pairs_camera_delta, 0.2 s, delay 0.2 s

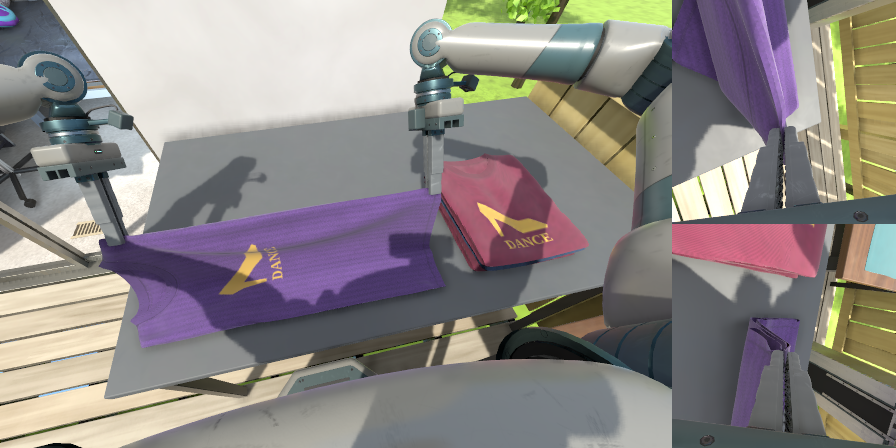R 206 -76 566, 12 94 33, 16 31 -94, 3. L -405 24 495, 12 94 33, 15 31 -94, 4. Base. Head -12 55. Camera 1396, 0 -57 -82

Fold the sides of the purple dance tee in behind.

R: position x=+0 y=-1 z=+7 rotation rx=-1.1 ry=+0.0 rz=+0.0 grip=+2 | L: position x=-2 y=+0 z=+8 rotation rx=-1.0 ry=-0.2 rz=-0.4 grip=+2 | head pan=-0.1 tilt=-0.1
